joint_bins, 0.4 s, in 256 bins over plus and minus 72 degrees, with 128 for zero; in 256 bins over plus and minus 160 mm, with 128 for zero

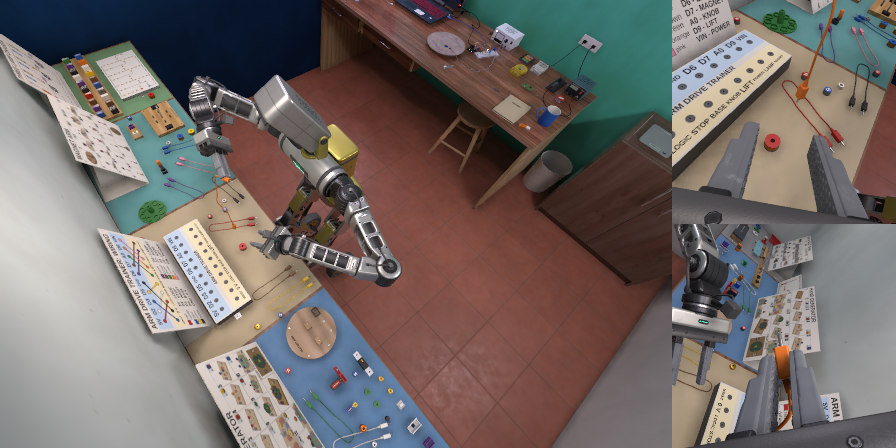R joints 120 43 -76 106 -54 45 -62, 386 19 483, 24 91 -34, 56 16 81, 11. L joints 95 78 -90 134 -72 36 -16, 383 125 214, 36 -77 -53, -90 -43 0, 40. Torso joints 307. Base. Camera 517 623 1245, -34 -32 -88, -78 62 8

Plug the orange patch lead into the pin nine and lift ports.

128 128 128 128 128 128 128 0 152 84 127 127 105 173 212 94 128 128 128 128
